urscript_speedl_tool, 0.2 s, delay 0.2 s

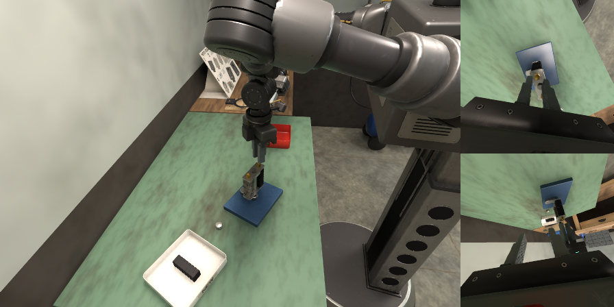R 80 404 768, -46 64 -61, 80 0 -60, 45. L 55 460 567, 0 100 0, 41 0 -91, 20. Camera 640, -4 62 79, 100 7 0

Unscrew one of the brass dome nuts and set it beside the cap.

speedl(in_tool([0.000, 0.000, 0.000, 0.00, 0.00, 0.00]), a=5) # right
rq_move(150) # right
speedl(in_tool([-0.001, 0.002, 0.032, 0.00, 0.00, 0.00]), a=5) # left
rq_move(254) # left
